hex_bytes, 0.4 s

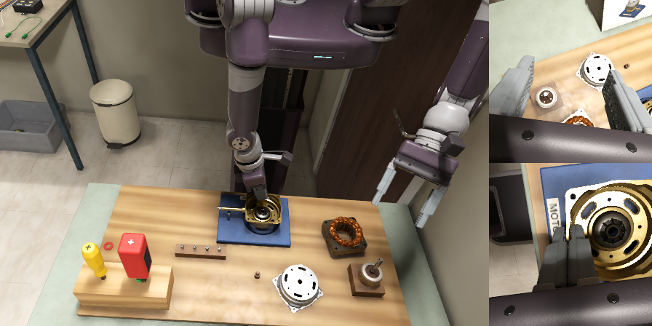R 97 722 557, 30 95 -1, 5 -2 -100, 6. L 323 508 367, -38 71 -59, -84 0 54, 73. Base. Camera 800, 5 73 68, 100 -7 0

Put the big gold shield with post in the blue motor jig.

7E07F686F800800800FFE800800800800800800393800800800
